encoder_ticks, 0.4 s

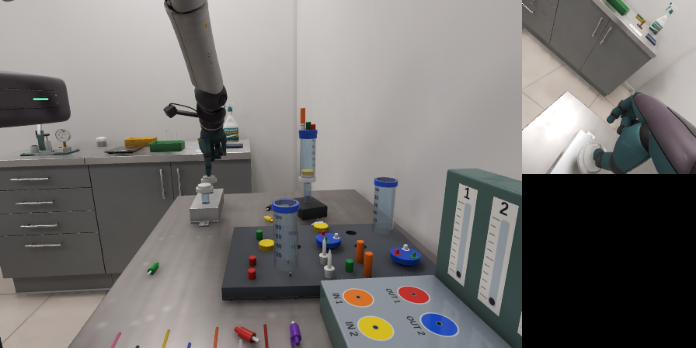R joints -22 75 47 90 -39 15 -38, 277 485 101, -1 -2 -100, -35 94 -1, 29, tips 16 16 123, 15 78 125, 6 43 74, -10 40 66, -22 39 60. Torso joints 882. Base. Camera 594 -337 290, -19 95 -23, 98 19 -3
1795,2897,2582,3076,1603,2221,1612,29,16,16,123,15,78,125,6,43,74,-10,40,66,-22,39,60,882,0,0,2048

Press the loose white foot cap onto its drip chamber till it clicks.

1809,2906,2589,3082,1600,2216,1600,30,14,15,125,15,78,125,6,44,74,-10,40,66,-21,39,60,881,0,0,2048
